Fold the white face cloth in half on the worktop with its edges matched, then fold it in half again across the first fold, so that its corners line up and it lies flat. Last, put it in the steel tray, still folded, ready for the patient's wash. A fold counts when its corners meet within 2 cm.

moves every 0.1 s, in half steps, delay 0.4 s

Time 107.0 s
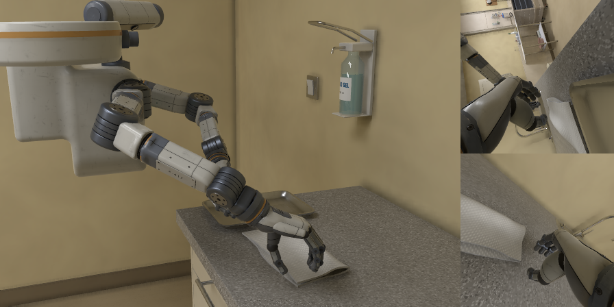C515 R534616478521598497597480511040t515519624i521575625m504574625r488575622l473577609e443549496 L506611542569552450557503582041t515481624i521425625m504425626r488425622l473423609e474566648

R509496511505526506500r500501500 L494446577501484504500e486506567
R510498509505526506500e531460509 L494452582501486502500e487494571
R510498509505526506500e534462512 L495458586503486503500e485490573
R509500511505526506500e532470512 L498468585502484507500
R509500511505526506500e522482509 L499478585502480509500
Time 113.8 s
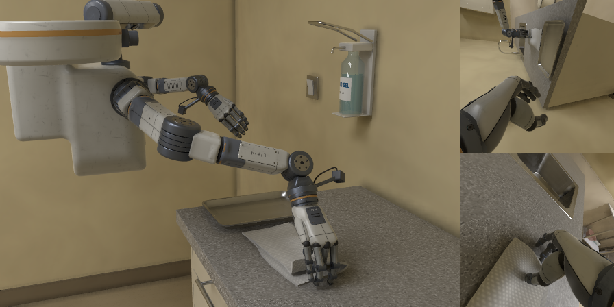C515 R547626492494599508538510408045t515507625i520588626m504546614r488587622l473588609e474558506 L505589662566574513480500598041t515481624i521425625m504425626r488425622l473423609e416557717

Rm500514502
Rm500513501
Rm500514501
Rm500514501
R501502498m500512501
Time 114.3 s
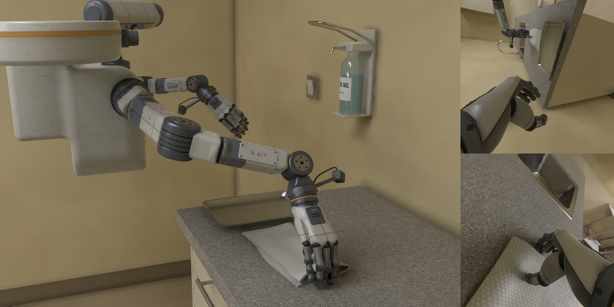C515 R547626493494599508538510408056t515507625i520588626m504568625r488587622l473588609e474558506 L505589662566574513480500598041t515481624i521425625m504425626r488425622l473423609e416557717

hold
R501504498
R500506500496500499500
R499508502494500498500
hold
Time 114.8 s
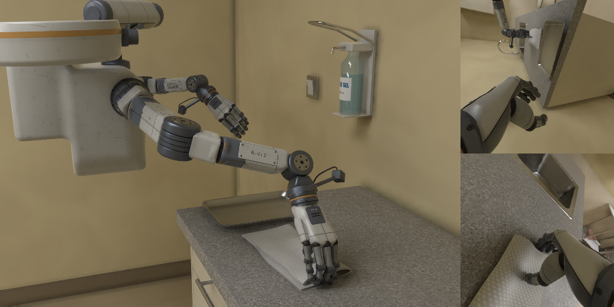C515 R547626493494599508538510408062t515507625i520587626m504582625r488587622l473588609e474558506 L505589662566574513480500598041t515481624i521425625m504425626r488425622l473423609e416557717

hold
Ri501497500
Ri501484500
Ri502490502
Ri501482498
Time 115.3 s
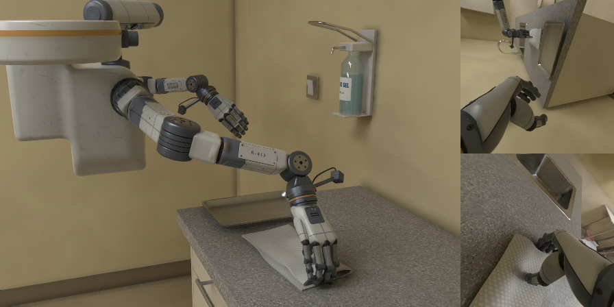C515 R547626493495600506538507408062t515508625i521587626m504583625r488587622l473588609e474558506 L505589662566574513480500598041t515481624i521425625m504425626r488425622l473423609e416557717

R500506500i501482498
R500506500500498500500i500482497m499505500
Ri499483495
R499504502i498483494
Ri498484493
Ri499485492
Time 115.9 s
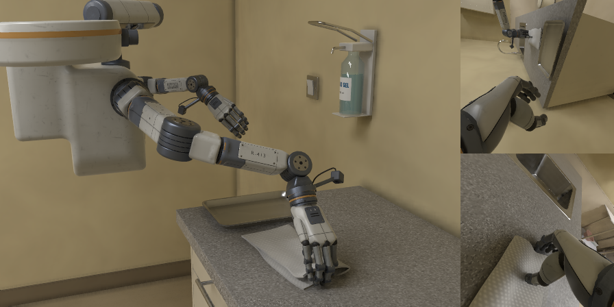C515 R547626493495600506538507408056t515507625i522569625m504587626r488587622l473588609e474558506 L505589662566574513480500598041t515481624i521425625m504425626r488425622l473423609e416557717

Ri499489493
R500504500i501493494
Ri500496495
Ri500497495
hold
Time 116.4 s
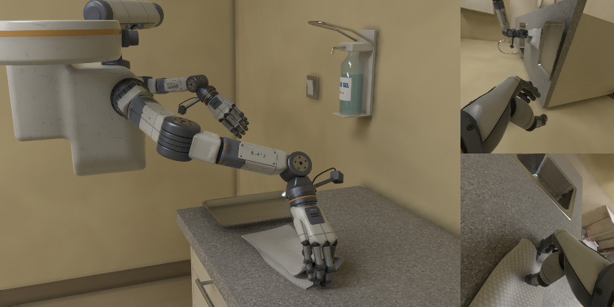C515 R547626493495600506539507408046t514506625i519545617m504588625r488587622l473588609e474558506 L505589662566574513480500598041t515481624i521425625m504425626r488425622l473423609e416557717

hold
hold
hold
hold
hold
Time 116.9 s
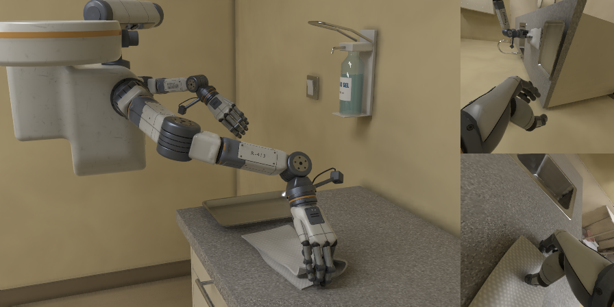C515 R547626493495600506539507408041t514506625i520536608m504588625r488587622l473588609e474558506 L505589662566574513480500598041t515481624i521425625m504425626r488425622l473423609e416557717

hold
R501492498i501528515m500499500
R502484494t501501499i501546517
R506484487i501539512
R508488479i500525503
R511494478
R511496476i500505500
R508498479
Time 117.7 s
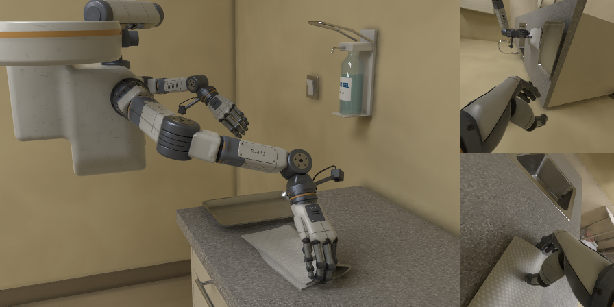C515 R548624491495600506539507408060t515507624i521576625m504587625r488587622l473588609e474557505 L505589662566574513480500598041t515481624i521425625m504425626r488425622l473423609e416557717

R504500487
R504500493t500500501
hold
R500500500
hold
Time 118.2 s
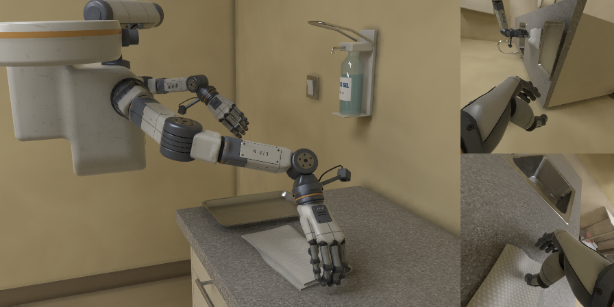C515 R550623486495600506539507408065t515507624i521587625m504587625r488587622l473588609e475558506 L505589662566574513480500598041t515481624i521425625m504425626r488425622l473423609e416557717

R498500501
R495502509497498497500
R489506516495496494500
R487506517497494495500
R490504514499496496500
R495504509499498498500
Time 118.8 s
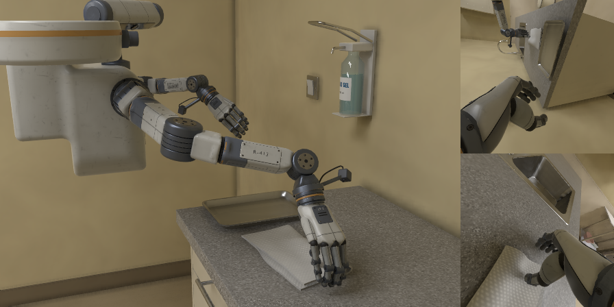C515 R550623486495600505539507408065t515507625i521587625m504587625r488587622l473588609e475558507 L505589662566574513480500598041t515481624i521425625m504425626r488425622l473423609e416557717

R497502503
hold
hold
hold
R502504501502500501500
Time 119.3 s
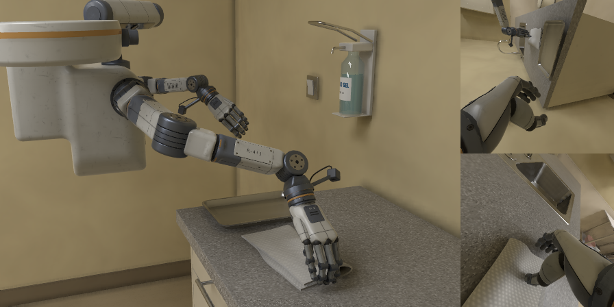C515 R548624489499600502543503410065t515507625i521587625m504587625r488587622l473588609e472556504 L505589662566574513480500598041t515481624i521425625m504425626r488425622l473423609e416557717

R502508501502498501500
R501510498
R501510498
R500510500
R500510500
R500514500t499501499
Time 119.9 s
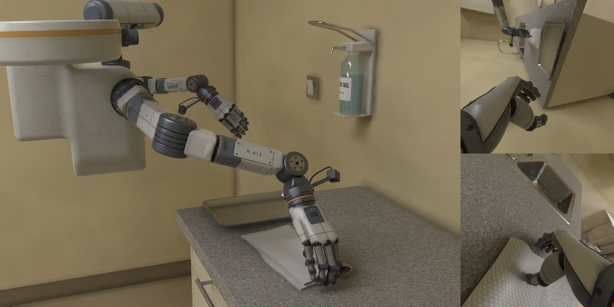C515 R548625489499600503543504410065t515507625i521587625m504587625r488587622l473588609e472556504 L505589662566574513480500598041t515481624i521425625m504425626r488425622l473423609e416557717

R500500500500500500500
Rt500502500
hold
hold
Rt500502500
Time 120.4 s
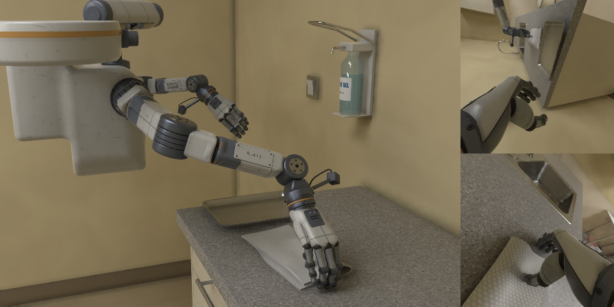C515 R548626489499600504543504410066t515506624i521587625m504587625r488587622l473588609e472556504 L505589662566574513480500598041t515481624i521425625m504425626r488425622l473423609e416557717

hold
Rt500502500
R500506500501500502500
R500508500503500503500
hold
R500506500
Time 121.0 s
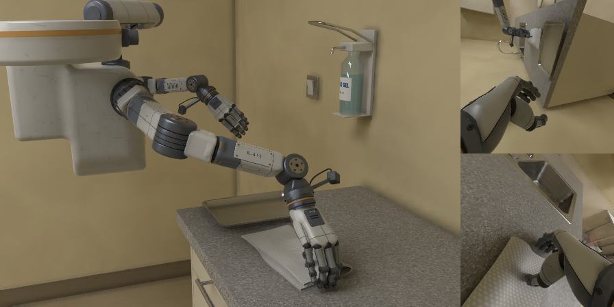C515 R548626489499600504543504410066t515506624i521587625m504587625r488587622l473588609e472556504 L505589662566574513480500598041t515481624i521425625m504425626r488425622l473423609e416557717

Rt499502501
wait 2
R498508499500500500500t500502500
hold
R498508499499500502500t500502500
R500508500
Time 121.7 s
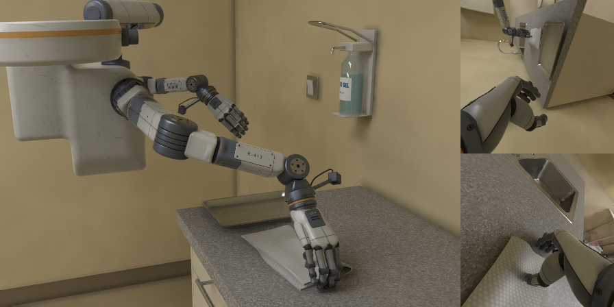C515 R548626489498600506543506410065t515507625i521587625m504587625r488587622l473588609e473557505 L505589662566574513480500598041t515481624i521425625m504425626r488425622l473423609e416557717

hold
hold
Ri500488500
Ri500485500
Ri500488500
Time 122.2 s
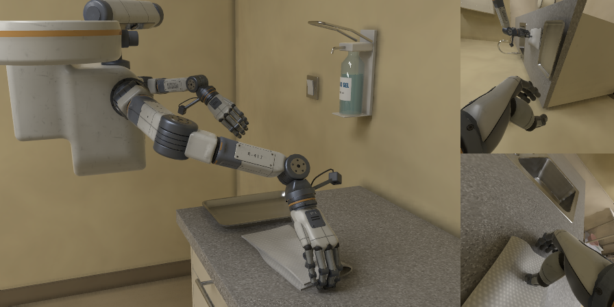C515 R548626489497600506543507410065t515507625i521587625m504587625r488587622l473588609e473557505 L505589662566574513480500598041t515481624i521425625m504425626r488425622l473423609e416557717

hold
hold
hold
hold
hold
hold
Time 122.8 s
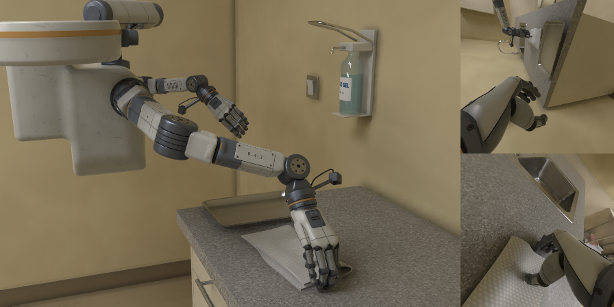C515 R548626489497600506543507410058t515507625i521572625m504587625r488587622l473588609e473557505 L505589662566574513480500598041t515481624i521425625m504425626r488425622l473423609e416557717

R500508500497500503500
R502510501496500507500
R502510501496498507500
Ri500499500
hold
R500510500500500500500
hold
Ri500493500
Ri501492501
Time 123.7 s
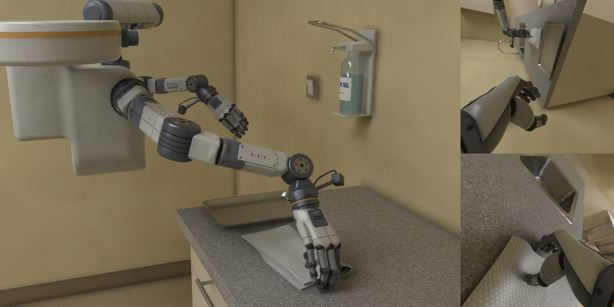C515 R548626489493600504543507410058t515506625i521572625m504587625r488587622l473588609e474558506 L505589662566574513480500598041t515481624i521425625m504425626r488425622l473423609e416557717

Ri501494501
Ri500496500
hold
hold
R498510501
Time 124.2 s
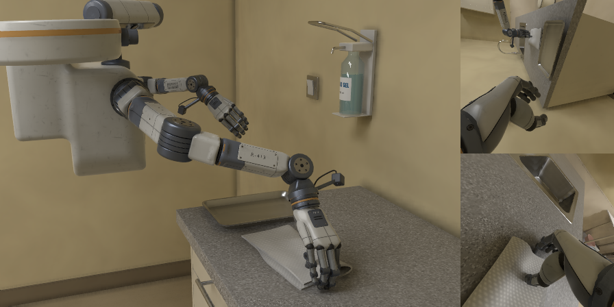C515 R548626489494600505543507410056t515506625i521566626m504587625r488587622l473588609e474558506 L505589662566574513480500598041t515481624i521425625m504425626r488425622l473423609e416557717

hold
hold
hold
Ri500496499
Ri499483494
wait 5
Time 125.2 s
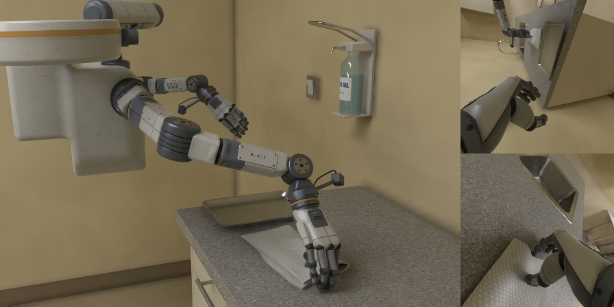C515 R548626489493600505543507410049t514505624i521552622m504587625r488587622l473588609e474558506 L505589662566574513480500598041t515481624i521425625m504425626r488425622l473423609e416557717

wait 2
Ri500491494
Ri500490494
Ri499491494
Ri499494494
Ri499496495
Ri500497495
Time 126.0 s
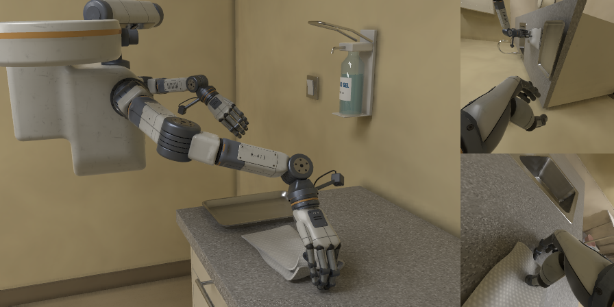C515 R548626489493600505543507410046t513505624i521546619m504587625r488587622l473588609e474558506 L505589662566574513480500598041t515481624i521425625m504425626r488425622l473423609e416557717

Ri500497495
Ri500498497
hold
hold
R499508502
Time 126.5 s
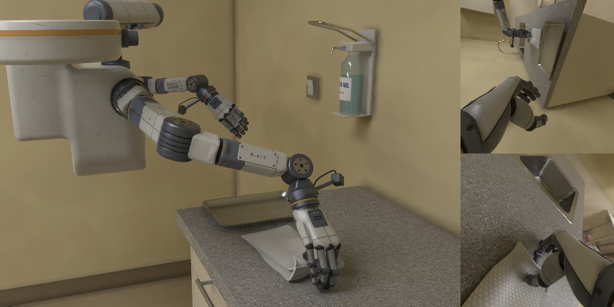C515 R548626489493600505543507410041t513506624i520537609m504587625r488587622l473588609e474558506 L505589662566574513480500598041t515481624i521425625m504425626r488425622l473423609e416557717

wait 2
Rt503510500m500501500r500493500
Rt504519500m500494500r499486501
Rm500487501r498486500
Rr499487500
Rr500487499
Rr501487498
Rr501487497
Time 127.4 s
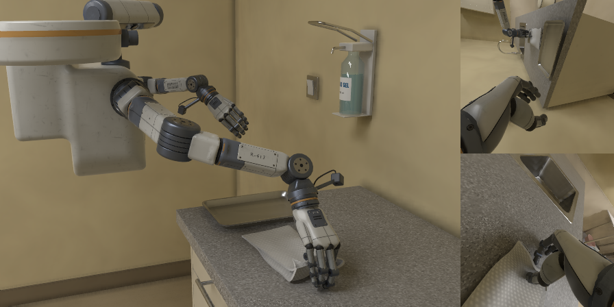C515 R548626490493600505543508410030t515514625i520535608m504581625r486575622l473588610e474558506 L505589662566574513480500598041t515481624i521425625m504425626r488425622l473423609e416557717

Rr501488497
hold
hold
R501506498
R501504498
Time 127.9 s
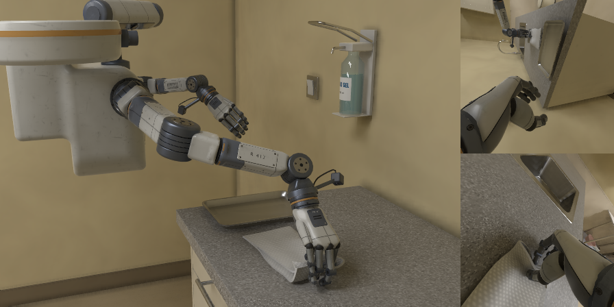C515 R548626490493600505543508410025t515515625i520536608m504575626r487556620l472588610e474558506 L505589662566574513480500598041t515481624i521425625m504425626r488425622l473423609e416557717

hold
R502504499
hold
hold
Rt502510499m500493499
Rt502511499m500489499
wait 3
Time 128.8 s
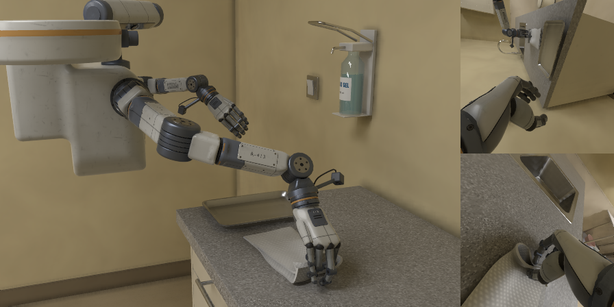C515 R548626490493600505543507410023t515518625i520536608m504574626r488551618l472588610e474558506 L505589662566574513480500598041t515481624i521425625m504425626r488425622l473423609e416557717

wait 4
Rm501485494r501492494
Rm501484492
Rm501484491r501494494
Rm500488491
Rm500492492
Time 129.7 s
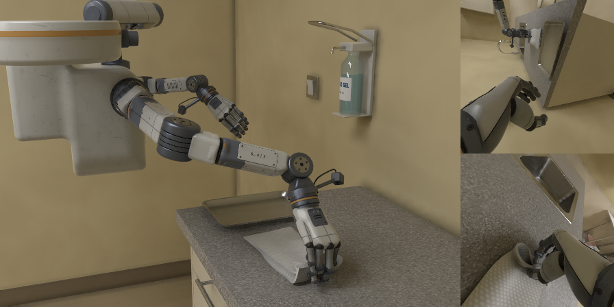C515 R548626490493600505543507410016t515519625i520537609m504564625r488551618l472588610e474558506 L505589662566574513480500598041t515481624i521425625m504425626r488425622l473423609e416557717

Rm500495493
hold
hold
hold
R501500498
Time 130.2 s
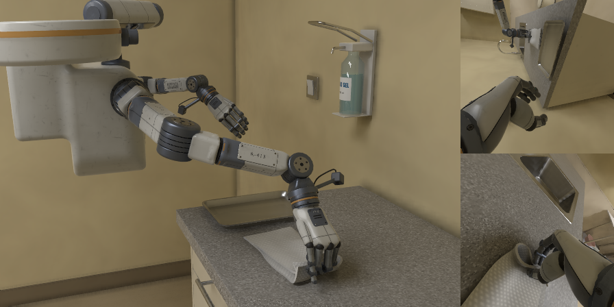C515 R548626490493600505543507410005t515519625i520537609m505540611r489543611l472588610e474558506 L505589662566574513480500598041t515481624i521425625m504425626r488425622l473423609e416557717

R501498498
R500498500
hold
hold
hold
Ri500502504
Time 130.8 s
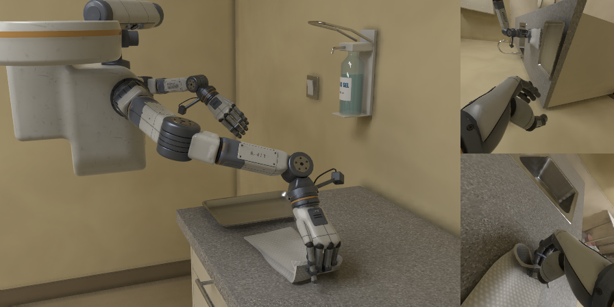C515 R548625489493600505543507410004t516519625i520537609m505539608r489543611l472588610e474558506 L505589662566574513480500598041t515481624i521425625m504425626r488425622l473423609e416557717

Ri501514509
Ri501515509
Ri501513508
Ri500507505
Rt501505500i500505504
Ri500505503
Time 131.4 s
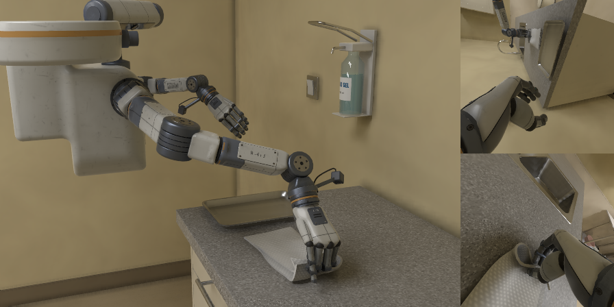C515 R548625490493600505543507410005t516522625i520545615m505539608r489542611l472588610e474558506 L505589662566574513480500598041t515481624i521425625m504425626r488425622l473423609e416557717

Ri500506503
hold
hold
Ri500501501
hold
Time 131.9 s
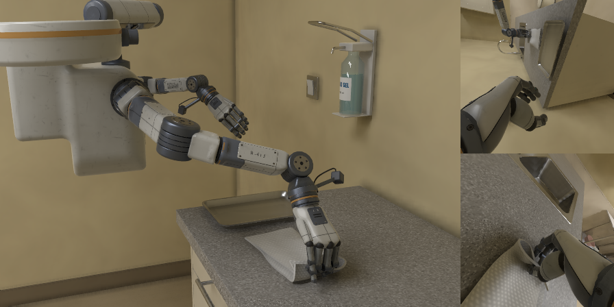C515 R548625490493600505543507410009t517524625i521557623m505540609r489542611l472588610e474558506 L505589662566574513480500598041t515481624i521425625m504425626r488425622l473423609e416557717

Rt501508499i500493500m500505507r499506506
Rt502518498i500488498m500507508
Ri500489497m500507507r500506505
Rm499506507r500503503
hold
Rm499504505
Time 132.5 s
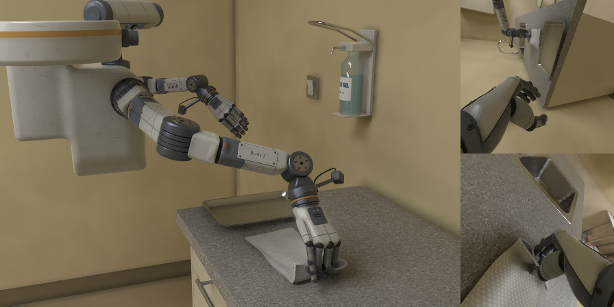C515 R548625490493600505543507410007t517528626i521556625m505543613r488547616l472588610e474558506 L505589662566574513480500598041t515481624i521425625m504425626r488425622l473423609e416557717

Rm500504505
hold
Rm500504505
Rm500505505
hold
Rm499505505
hold
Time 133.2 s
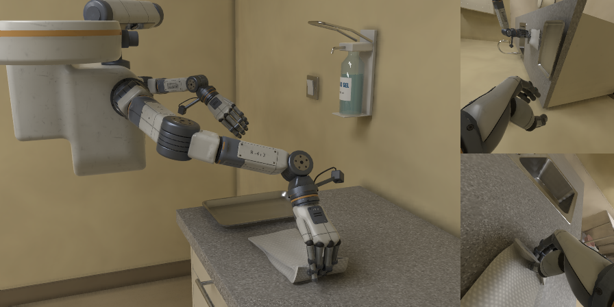C515 R548625490493600504543507410005t518531626i521554624m505549620r488550619l472588610e474558506 L505589662566574513480500598041t515481624i521425625m504425626r488425622l473423609e416557717

Rm499505505
R501502498m500505505
R501486496
R501466496501502498500
R499448502501502496500
R495440509501502496500
R489438522499502496500
R485446537497502495500
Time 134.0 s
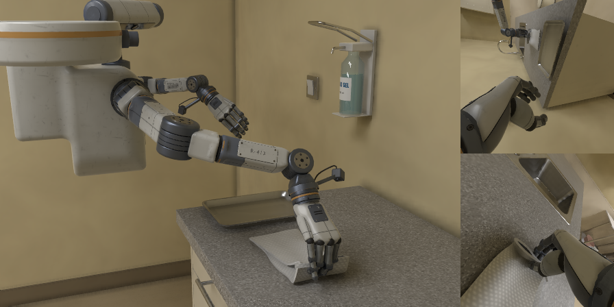C515 R548621489494600505543507410006t518533626i521554624m504554625r488550619l472588610e473556505 L505589662566574513480500598041t515481624i521425625m504425626r488425622l473423609e416557717

R482456547493502494500
R480462552491500495500
R476470558491500495500
R475482562491500495500
R475492562489500495500
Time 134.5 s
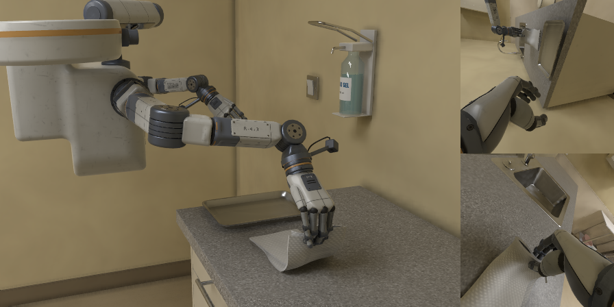C515 R545607495498600503542504409006t518533626i521554624m504554625r488550619l472588610e470550502 L505589662566574513480500598041t515481624i521425625m504425626r488425622l473423609e416557717

R477504564489500495500
R477514564489500497500
R478520560489500497500
R481518549490500497500
R486514533494500498500
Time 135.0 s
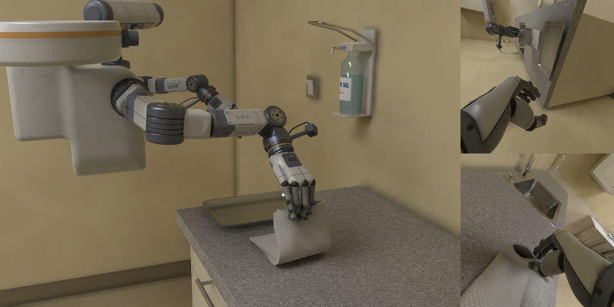C515 R539601511504600493541492409006t518533626i521554624m504554625r488550619l472588610e468549502 L505589662566574513480500598041t515481624i521425625m504425626r488425622l473423609e416557717

R493508517
hold
hold
hold
hold
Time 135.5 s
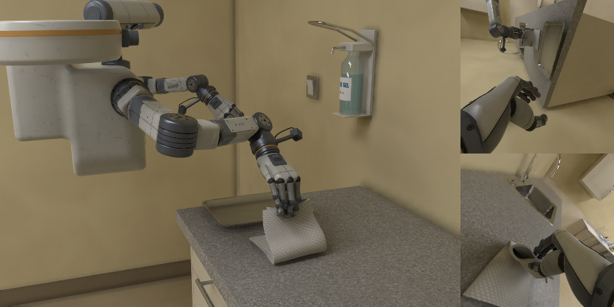C515 R534606524507598484541482410006t518534626i521554625m504554625r488550619l472588610e473556505 L505589662566574513480500598041t515481624i521425625m504425626r488425622l473423609e416557717

R496510513496500499500
R490522526493500496500
R488530534493500496500
R488532534491500495500
R486538533489500495500e520532523
R488538528489500495500e526514525
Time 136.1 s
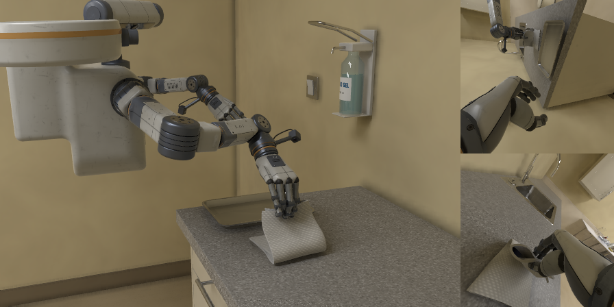C515 R533607526508598482541481411006t518534626i521554625m504554625r488550619l472588610e474557506 L505589662566574513480500598041t515481624i521425625m504425626r488425622l473423609e416557717

R491534524489500495500e532496524
R492530519489500495500e536486525
R497518511492500498500e524492518
Re509494505
R498502499
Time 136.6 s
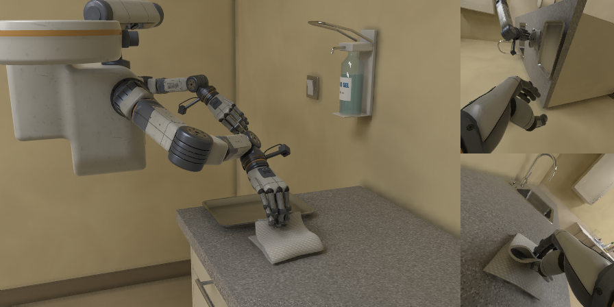C515 R530617534512596473540470413006t518534626i521555625m504554625r488550619l472588610e480565511 L505589662566574514480500598041t515481624i521425625m504425626r488425622l473423609e416557717

hold
Rt497501499i500505501m500505500r499508502l499490502
R498500501502498501500t496487498i500519500m500517500r499521503l501486500
R495500503505496504500t496482498i499524500r498529501
R495500503509496505500t498485499i500517500m500513500r500517500l501495498
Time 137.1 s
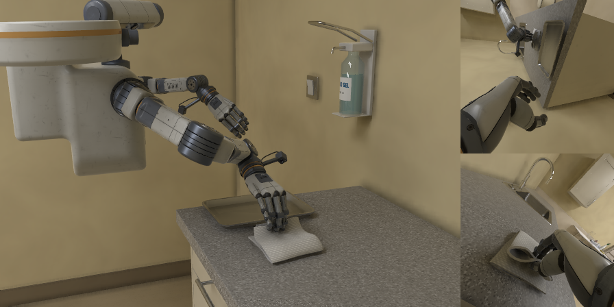C515 R530620536514594469539466414006t518534626i521555625m504554625r488550619l472588610e485563515 L505589662566574513480500598041t515481624i521425625m504425626r488425622l473423609e416557717

R495500503509496505500t500495500i500504500r501505500l499503499
R497500503509494505500i500497500m500503500
R496500505507494504500r500498500
R495498511509494505500t501501500
R495498515511492505500
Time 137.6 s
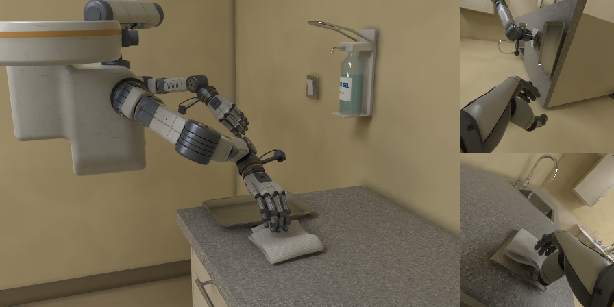C515 R529620536513596474542471414042t514518624i521578625m504572625r487577621l473574610e484562514 L505589662566574513480500598041t515481624i521425625m504425626r488425622l473423609e416557717

R495498517513490506500
R494498521512488508500
R494492521512484508500
R494486519512478508500
R497480511510474507500
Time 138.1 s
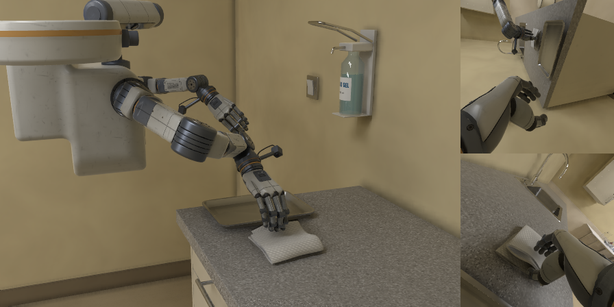C515 R527620540509598483549481415041t515519624i521575625m504574625r487575621l472577609e482560511 L505589662566574513480500598041t515481624i521425625m504425626r488425622l473423609e416557717

R500474506510470507500
R505470497510468509500
R507470490506466508500
R505480489503476503500
hold
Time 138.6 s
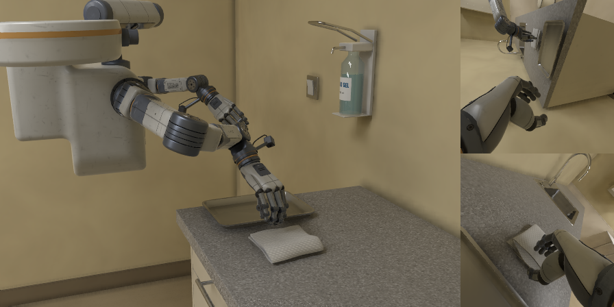C515 R526616545504600495566494425040t515519624i521575625m504574625r487575621l472577609e478556508 L505589662566574513480500598041t515481624i521425625m504425626r488425622l473423609e416557717

hold
hold
R500500500500478500500t500493500i500507500m500507500r500507500l500507500
R500500500501452502500
R498502499501430502500t500495500
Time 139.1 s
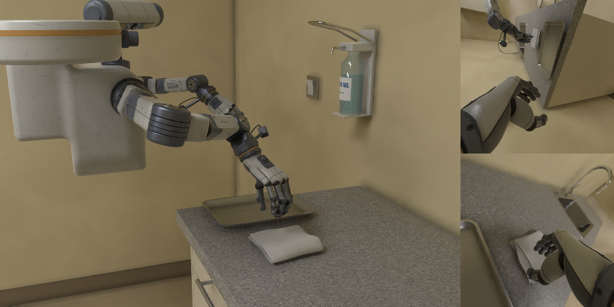C515 R527611543500600500580499439040t515519624i521575625m504574625r487575621l472577609e470550502 L505589662566574513480500598041t515481624i521425625m504425626r488425622l473423609e416557717

R498502499500416500500
R498500499500418500500
R498500499502428501500
R500500500502434501500
R501500498501436498500
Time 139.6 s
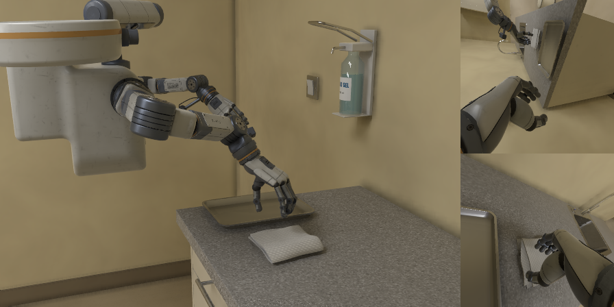C515 R527611543499600500599501484053t515513624i521581625m504581625r487582621l472584610e459543498 L505589662566574513480500598041t515481624i521425625m504425626r488425622l473423609e416557717

R502498499501442498500
R501500498500446500500
R500500500500444500500
R500500500500440500500
R499500502500438500500
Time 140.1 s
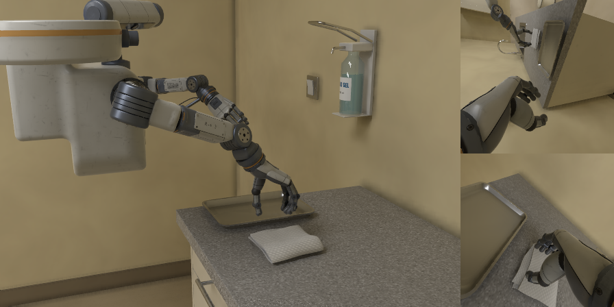C515 R526611543499600500589501545054t515513624i521581625m504581625r487582621l472584610e453538497 L505589662566574513480500598041t515481624i521425625m504425626r488425622l473423609e416557717

R499500502502436501500
R499500502502422501500
R500500500501408498500
R502500501501408498500
R502500501500416500500
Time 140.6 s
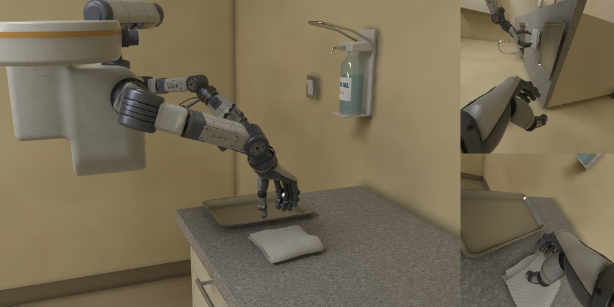C515 R527611543499600499557501582054t515513624i521581625m504581625r487582621l472584610e457541498 L505589662566574513480500598041t515481624i521425625m504425626r488425622l473423609e416557717

R506506500494438507500
R514516496488462513500
R518520495482476518500e558518542
R518522495480482517500e557516546
R520520496481482515500e554514550
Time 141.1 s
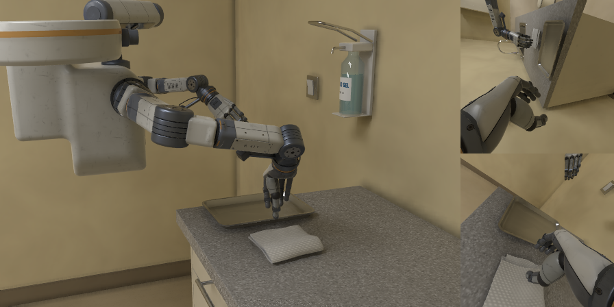C515 R527612543499600499478501598054t515513624i521581625m504581625r487582621l472584610e475552505 L505589662566574514480500598041t515481624i521425625m504425626r488425622l473423609e416557717

R516522496480482517500e552518555
R513512498486486512500e535510542
R504506499494494505500e514502517
hold
hold
